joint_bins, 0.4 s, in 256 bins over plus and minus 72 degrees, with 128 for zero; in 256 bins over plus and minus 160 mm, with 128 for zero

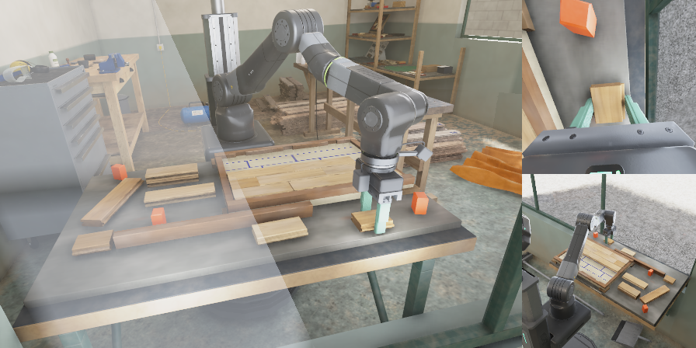R joints -20 69 34 0 77 113, 764 184 823, 0 0 -100, 100 -6 0, 55. Torso joints 400. Base. Camera 1297 -157 1226, -88 18 -43, 22 97 -5

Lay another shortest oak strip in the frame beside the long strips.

128 125 128 128 131 126 105 128 128 128 128
